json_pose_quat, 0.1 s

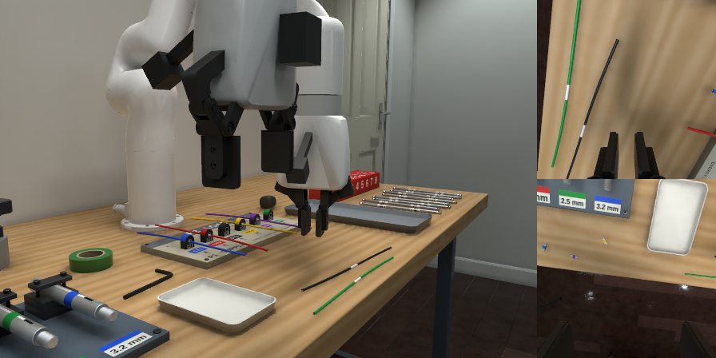R 500 -38 987, 0 0 -100, 0 100 0, 89. L 450 237 877, 0 0 -100, -99 -14 0, 14. Camera 686 -373 1033, -45 88 -15, 89 45 0
{"right": {"position": [0.500, -0.038, 0.987], "rotation": [0.001, 0.000, 1.000, 0.000], "gripper": 0.089}, "left": {"position": [0.450, 0.237, 0.877], "rotation": [0.002, 0.754, -0.657, 0.000], "gripper": 0.014}}

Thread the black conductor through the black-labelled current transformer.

{"right": {"rotation": [0.000, 0.000, 1.000, 0.000]}, "left": {"position": [0.490, 0.236, 0.873], "rotation": [-0.002, 0.640, -0.768, 0.001]}}
